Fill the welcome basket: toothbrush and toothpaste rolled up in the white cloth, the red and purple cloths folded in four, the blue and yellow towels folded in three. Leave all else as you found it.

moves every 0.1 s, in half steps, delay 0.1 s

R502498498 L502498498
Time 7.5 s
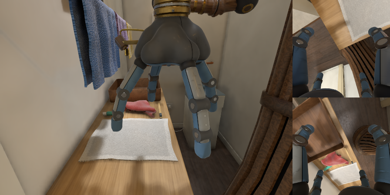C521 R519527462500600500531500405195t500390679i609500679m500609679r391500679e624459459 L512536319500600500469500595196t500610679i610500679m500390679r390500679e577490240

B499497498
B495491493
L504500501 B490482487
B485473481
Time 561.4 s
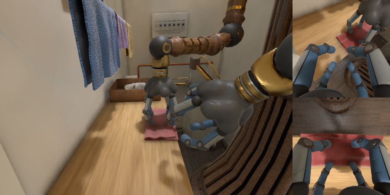C521 R513578389501600501429501430086t500447679i553500679m500553679r447500679e603498442 L527556340451571551500442581056t500538679i538500679m500462679r462500679e662489324

R502510502
R502508502
hold
R502504502
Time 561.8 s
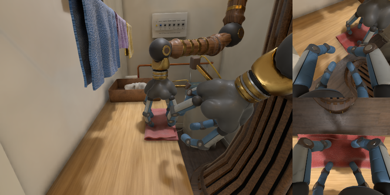C521 R513579389500600500429500430086t500447679i553500679m500553679r447500679e603498442 L527556341451571551500442581056t500538679i538500679m500462679r462500679e662489324

hold
hold
R495504505500496500500
R488504508500490500500t500501500
R481504513500486500500i500501500
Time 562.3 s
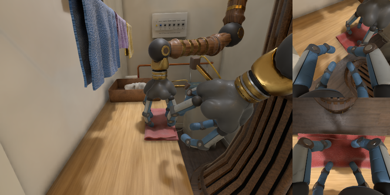C521 R512579390500600500432501426085t500447679i553500679m501552678r448499679e602497441 L527556340451571551500442581056t500538679i538500679m500462679r462500679e662489324

R477502514500482500500m499501501e491494482
R474502517500478500500
R474504517502476502500r498501501
R474504519502474502500
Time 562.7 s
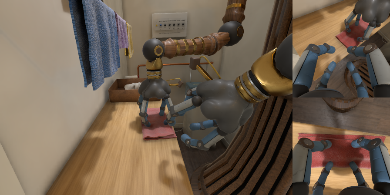C521 R506579393500600500446500416085t500448679i554500679m501552679r448500679e599496438 L527556340451571551500442581056t500538679i538500679m500462679r462500679e662489324

R476502518500472500500
R478504518500470500500t500499500i499500500r497501501
R482504519502470502500
R486502520502472502500m498501500
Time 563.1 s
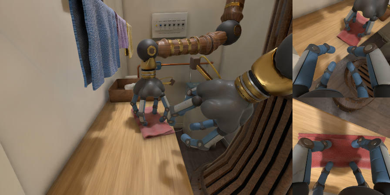C521 R501579395500600500463500407085t500448679i553501679m500553679r448500679e596495437 L527556340451571551500442581056t500538679i538500679m500462679r462500679e662489324

R490504518500470500500
R492504519500468500500i499499500
R492504519500466500500r497500500
R494504519500464500500
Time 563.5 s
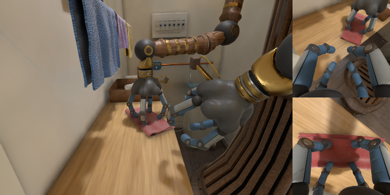C521 R499579399500600500487500401087t500448679i552501679m499554679r448500679e594495438 L527556341451571551500442581056t500538679i538500679m500462679r462500679e662489324

R494504521502464500500m501500500
R496504520502464500500
R498502520500464500500i500498500m501499500
R498502518500464500500
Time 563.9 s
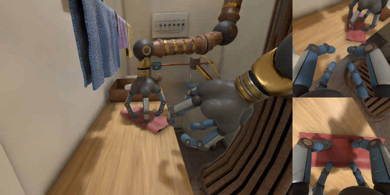C521 R498579402500600500514500401086t500448679i552501679m499554679r447500679e594496440 L527556340451571551500442581056t500538679i538500679m500462679r462500679e662489324

R498504518500464500500t500499501m502499500
R501504516500466500500
R503502515500468500500i501499501
R503502515500468500500t500498500r499500501
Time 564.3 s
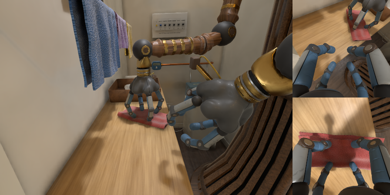C521 R497579405500600500538500408085t500448679i552500679m500553679r446500679e594496442 L527556341451571551500442581056t500538679i538500679m500462679r462500679e662489324

R505504513500468500500
R509504514500468500500i501499500r500501501
R511504515500468500500i502499500m502500500
R514504513500472500500
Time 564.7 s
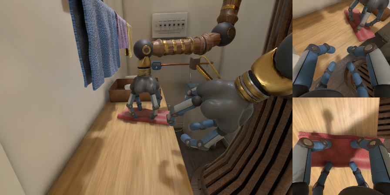C521 R498579407500600500559500420085t500447679i552500679m500552679r446499679e595497445 L527556340451571551500442581056t500538679i538500679m500462679r462500679e662489324

R514502511502476500500r501501500
R514504509502482498500
R515504507500490498500
R520502504m501501501
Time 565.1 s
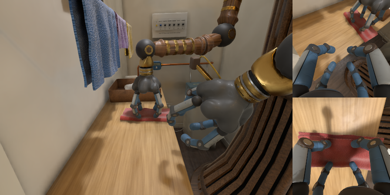C521 R500579408500600501569500428086t500446679i552499679m501552679r447500679e596498447 L527556340451571551500442581056t500538679i538500679m500462679r462500679e662489324

R524504503500498500500i502500501r500502500
R524504503m500502501
R522502504
Rt500501500i502501500r500501500
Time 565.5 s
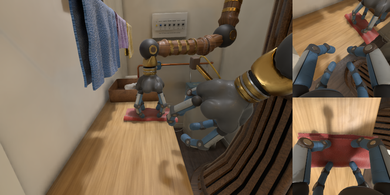C521 R505579409500600500570501429086t500446679i553499679m500552679r447500679e600499450 L527556341451571551500442581056t500538679i538500679m500462679r462500679e662489324

Rm500503500
R504504503
Ri502501500
hold
R506500501i501501500m500501500r501500500
R512486500499500506500t500501500i499501500
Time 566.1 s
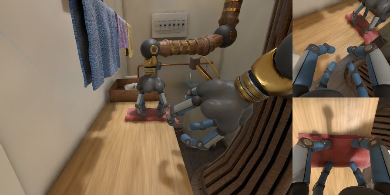C521 R505579408500600500570500429086t500447679i554500679m500553679r447500679e600499450 L527556341451571551500442581056t500538679i538500679m500462679r462500679e662489324

R520470502500500512500m500499500
R528464502501500516500t500503499i496500499m500495499r505500499
R535470501500500520500t500506498i491500498m500490498r509500498
R547484501501500527500t500501500i499500500m500499500r500499500
